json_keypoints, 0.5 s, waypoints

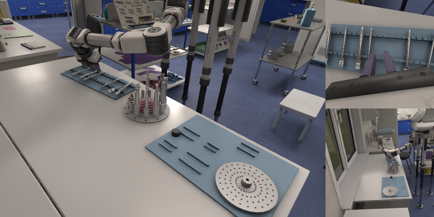R 592 -205 77, -48 -23 -85, -44 90 1, 22. Base. Camera 1138 751 529, -64 -56 -53, -69 72 7
{"arm": {"points": [649.4, -177.5, 178.9, 600.8, -223.4, 77.1, 582.3, -186.0, 77.6]}, "base": [0.0, 0.0, 0.000]}

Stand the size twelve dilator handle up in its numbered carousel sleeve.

{"arm": {"points": [663.3, -273.4, 142.1, 575.8, -307.7, 64.6, 569.5, -266.5, 64.7]}}
